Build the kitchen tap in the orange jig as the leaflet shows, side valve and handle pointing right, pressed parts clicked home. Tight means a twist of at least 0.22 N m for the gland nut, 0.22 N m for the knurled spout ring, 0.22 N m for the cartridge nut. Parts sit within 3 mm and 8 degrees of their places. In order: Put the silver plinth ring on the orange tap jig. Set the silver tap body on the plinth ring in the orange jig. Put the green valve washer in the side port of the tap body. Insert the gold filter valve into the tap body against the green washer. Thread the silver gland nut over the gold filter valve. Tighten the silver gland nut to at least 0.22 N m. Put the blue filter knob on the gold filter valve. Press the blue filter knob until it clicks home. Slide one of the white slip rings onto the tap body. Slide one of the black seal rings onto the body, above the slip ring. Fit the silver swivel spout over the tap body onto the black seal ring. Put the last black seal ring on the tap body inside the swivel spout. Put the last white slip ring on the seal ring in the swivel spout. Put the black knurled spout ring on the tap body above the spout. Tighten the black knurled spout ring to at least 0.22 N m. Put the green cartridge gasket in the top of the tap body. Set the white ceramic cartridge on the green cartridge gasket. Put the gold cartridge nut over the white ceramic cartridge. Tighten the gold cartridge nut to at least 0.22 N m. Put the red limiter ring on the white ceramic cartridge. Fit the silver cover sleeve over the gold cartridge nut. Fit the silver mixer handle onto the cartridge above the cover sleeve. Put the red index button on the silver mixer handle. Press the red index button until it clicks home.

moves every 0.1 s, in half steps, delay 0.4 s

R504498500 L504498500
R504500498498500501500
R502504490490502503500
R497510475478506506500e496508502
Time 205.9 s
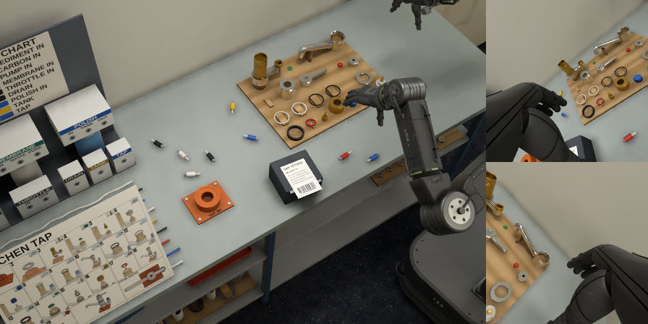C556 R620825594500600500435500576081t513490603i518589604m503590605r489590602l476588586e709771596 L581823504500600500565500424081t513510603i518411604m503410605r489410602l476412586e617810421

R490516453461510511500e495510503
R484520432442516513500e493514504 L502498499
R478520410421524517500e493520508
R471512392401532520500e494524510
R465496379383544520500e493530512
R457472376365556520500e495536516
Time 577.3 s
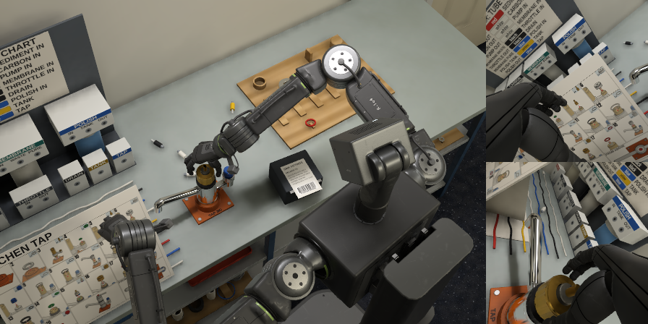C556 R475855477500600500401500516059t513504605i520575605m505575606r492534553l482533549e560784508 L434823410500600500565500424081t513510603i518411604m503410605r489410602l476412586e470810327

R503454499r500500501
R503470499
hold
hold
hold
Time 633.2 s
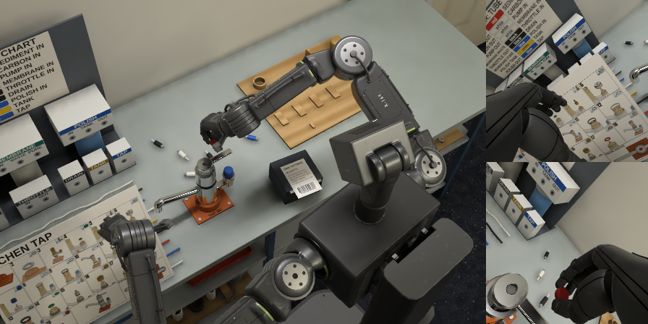C556 R478837484500600500428500569011t513526604i520549605m505550605r492536548l482535543e561774503 L434823409500600500565500424081t513510603i518411604m503410605r489410602l476412586e470810327

hold
hold
hold
hold
hold
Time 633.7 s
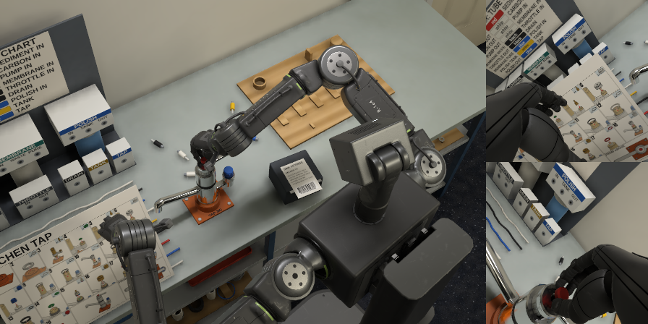C556 R475841477500600500426500567011t513526604i520549605m505550605r492536548l482535543e556776499 L434823410500600500565500424081t513510603i518411604m503410605r489410602l476412586e470810327

R504498502
R505498503
hold
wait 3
R503502499
R503506499
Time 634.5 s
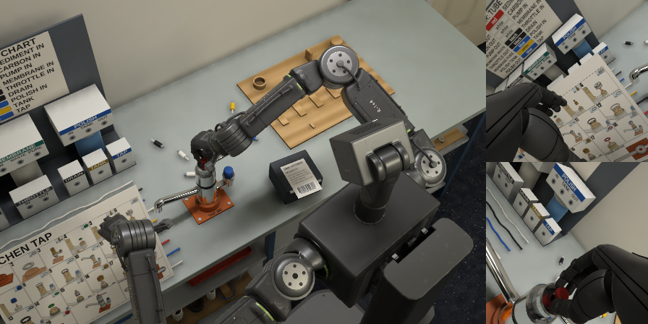C556 R475841477500600500426500567011t513526604i520549605m505550605r492536548l482535543e556776500 L434823410500600500565500424081t513510603i518411604m503410605r489410602l476412586e470810327

R504510497
R503510499
R503508499
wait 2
R504500500
hold
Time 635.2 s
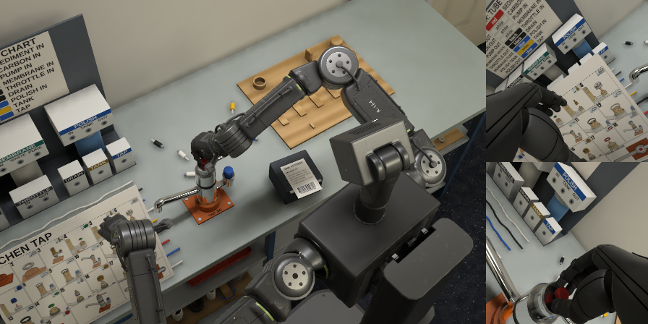C556 R475842477500600500426500567011t513526604i520549605m505550605r492536548l482535543e555777500 L434823410500600500565500424081t513510603i518411604m503410605r489410602l476412586e470810327

hold
Rt500507499i499496499r500500499
R503498499t500502500i500499500m500499500r500500499
Rt500499500i500501500m500501500r500500501
Ri500501500m500501500r500500501
Rt500498500i500502500m500502500
Rt500498500i500503500m500503500
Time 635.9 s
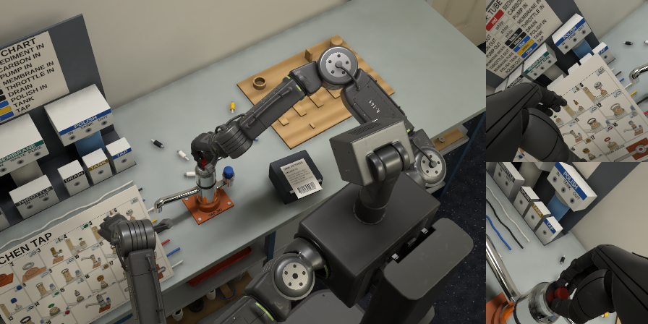C556 R475843477500600500426500567011t513526604i520549605m505550605r492536547l482535543e555777500 L434823410500600500565500424081t513510603i518411604m503410605r489410602l476412586e470810327

Rt500495500i500507500m500506500r500500501l500500501
Rt500497500i500507500l501498502
Ri500504500r500497503l500498504
Rr500499503l500499503
hold
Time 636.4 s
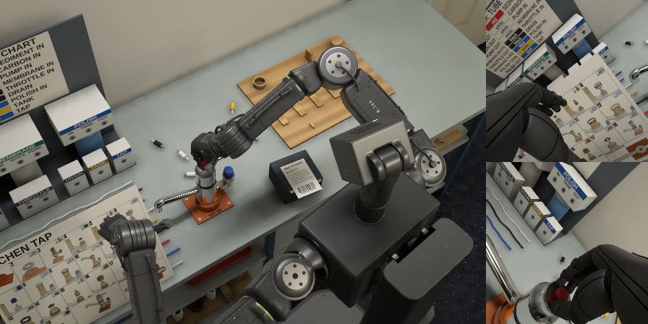C556 R475843477500600500426500567016t512523605i520552606m505553605r492536548l482535543e555777500 L434823410500600500565500424081t513510603i518411604m503410605r489410602l476412586e470810327

R504498500r500500502l500500501
Rm501500500l500500501
Rr500500502l500500501
Rr500500502l501500501
Rr500499503l501500502
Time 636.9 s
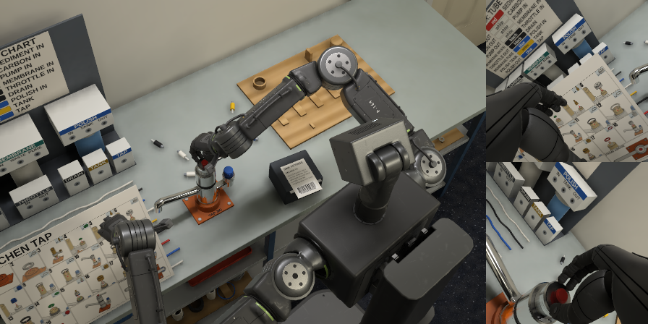C556 R475843477500600500426500567025t512520605i520558606m505558605r492535552l482533547e555777500 L434823410500600500565500424081t513510603i518411604m503410605r489410602l476412586e470810327

R503498499r500500501
Rr500500501
Rl500500501
R503496499
R502486501
R501476503
R494476512
R486482522
R483492525
R486502522
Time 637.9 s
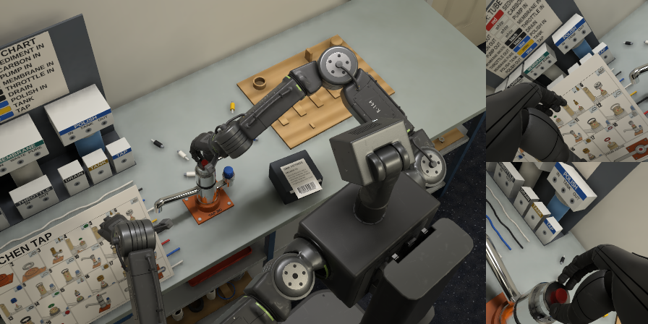C556 R475842477500600500426500567025t512520605i520558606m506558605r492534556l482533550e556776500 L434823410500600500565500424081t513510603i518411604m503410605r489410602l476412586e470810327

R493508514
R497512505
R502514501
R503512499
R503512499t501500500
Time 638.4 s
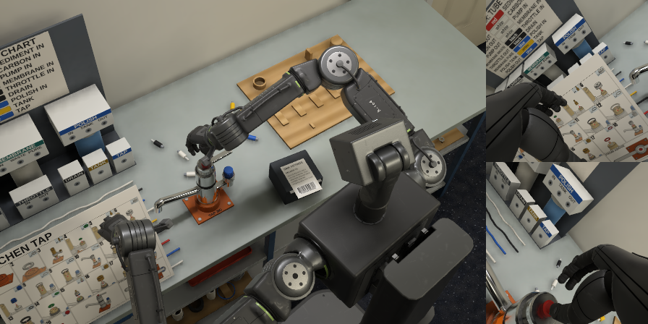C556 R472840481500600500426500567025t512520605i520558606m506558605r492534556l482533550e555777500 L434823410500600500565500424081t513510603i518411604m503410605r489410602l476412586e470810327

hold
hold
R502496501
R502482501t501496501i500503500m500503500e503486495
R508460502t501489501i500509500m500509500e512474495
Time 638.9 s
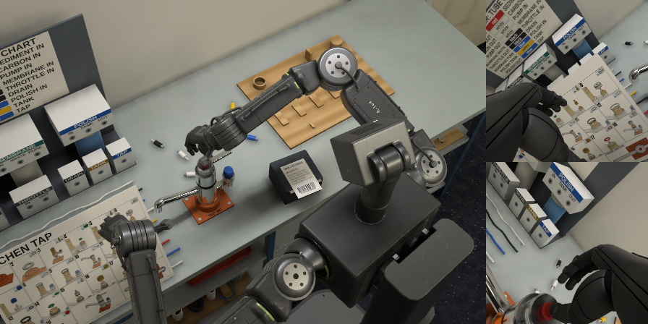C556 R472841481500600500426500567024t512521604i520558606m506558605r492534556l482533550e555778500 L434823409500600500565500424081t513510603i518411604m503410605r489410602l476412586e470809327

R519438503t500485500i500514500m500514500
R547422504t500484500i500516500m500516500
R573414506t500486500i500514500m500514500
R600412498e586426513
R619412487e601404496
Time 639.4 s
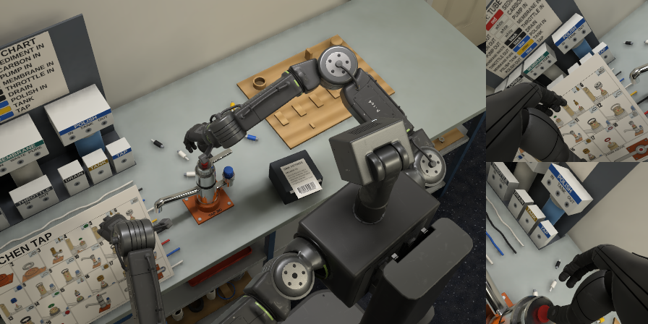C556 R472837482500600500426500567042t513512605i520566606m506566605r492534556l482533550e557775500 L434823410500600500565500424081t513510603i518411604m503410605r489410602l476412586e470810327

R627418469e605398480
R623428453e601404466
R607444445e585420458
R587458446e563440461
R561476455
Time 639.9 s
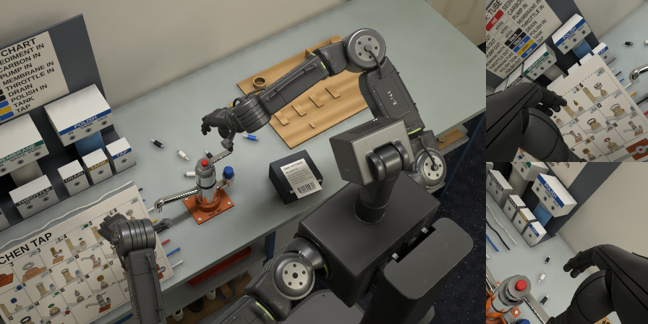C556 R489820481499600500426499567070t513498605i520580606m506580606r492534556l482533550e573760501 L434823410500600500565500424081t513510603i518411604m503410605r489410602l476412586e470809327

R541490465
R524498479
hold
hold
hold
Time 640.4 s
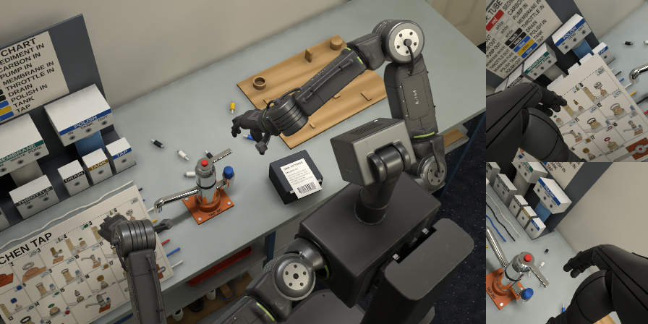C556 R505812471499600500426499567070t513498605i520580606m506580605r492534556l482533550e586749495 L434823410500600500565500424081t513510603i518411604m503410605r489410602l476412586e470809327

hold
hold
hold
hold
hold
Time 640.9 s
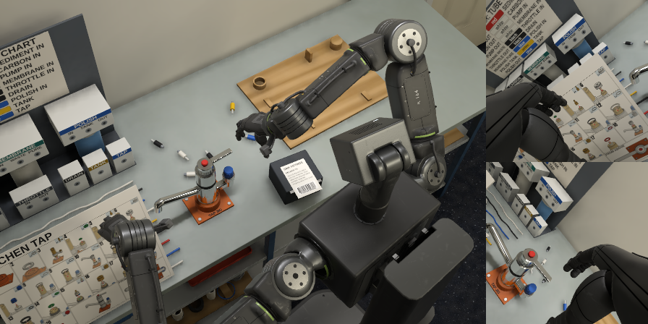C556 R507813470500600500426500567070t513498605i520580606m506580605r492534556l482533550e586749495 L434823410500600500565500424081t513510603i518411604m503410605r489410602l476412586e470810327

hold
hold
hold
hold
hold
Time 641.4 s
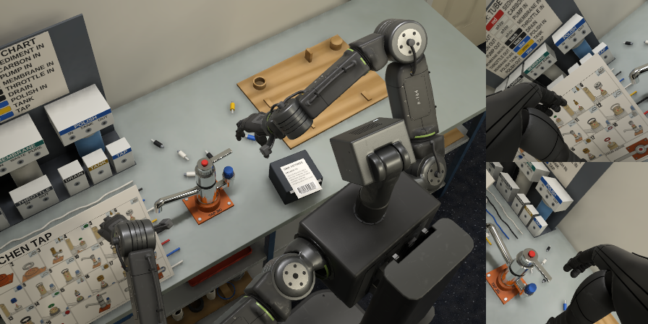C556 R507813470500600500426500567070t513498605i520580606m506580605r492534556l482533550e586749495 L434823410500600500565500424081t513510603i518411604m503410605r489410602l476412586e470810327

done
